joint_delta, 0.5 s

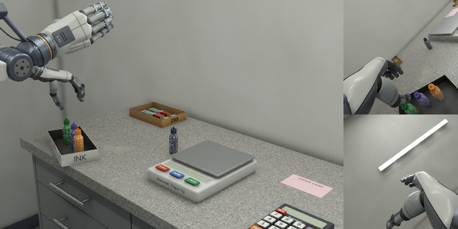R joints 20 66 -37 131 -110 -14 -115, 398 -54 485, 9 99 7, 90 -11 42, 96, tips 15 -12 123, 21 106 124, 4 106 125, -13 107 122, -28 104 102. L joints -54 40 0 144 -30 -60 76, 276 285 175, 27 13 -95, -86 -42 -30, 53, tips 15 -13 124, 21 -80 125, 3 -80 125, -13 -81 121, -28 -83 109. Torso joints 824. Camera 604 -1064 595, 0 95 -32, 100 0 1

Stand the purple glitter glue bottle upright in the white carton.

done
